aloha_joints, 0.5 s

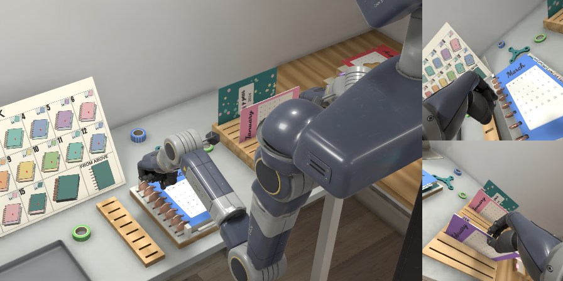R joints 74 63 -109 109 24 -54 55, 481 -249 956, 8 0 -100, 100 0 8, 0, tips 15 41 124, 24 53 125, 5 53 125, -10 41 58, -22 40 52. L joints -1 15 -3 90 -1 -68 3, 536 176 907, 0 0 -100, -100 1 0, 0, tips 21 -44 80, 18 -47 124, 6 -44 75, -10 -40 66, -22 -38 60. Torso joints 692. Base. Camera -526 851 2049, 62 -48 -62, -59 -81 3
[-0.009, 0.259, -0.049, 1.577, -0.020, -1.190, 0.058, 0.00, 0.021, -0.044, 0.080, 0.018, -0.047, 0.124, 0.006, -0.044, 0.075, -0.010, -0.040, 0.066, -0.022, -0.038, 0.060, 1.287, 1.096, -1.903, 1.899, 0.425, -0.946, 0.962, 0.00, 0.015, 0.041, 0.124, 0.024, 0.053, 0.125, 0.005, 0.053, 0.125, -0.010, 0.041, 0.058, -0.022, 0.040, 0.052, 0.692, 0.000, 0.000, 0.000]

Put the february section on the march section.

[-0.009, 0.259, -0.049, 1.579, -0.020, -1.193, 0.057, 0.00, 0.021, -0.044, 0.080, 0.017, -0.048, 0.124, 0.006, -0.044, 0.075, -0.010, -0.041, 0.066, -0.022, -0.039, 0.060, 1.184, 1.331, -1.656, 1.989, 0.811, -1.165, 0.920, 0.00, 0.017, 0.060, 0.116, 0.022, 0.044, 0.121, 0.005, 0.045, 0.120, -0.010, 0.043, 0.056, -0.021, 0.041, 0.052, 0.692, 0.000, 0.000, 0.000]
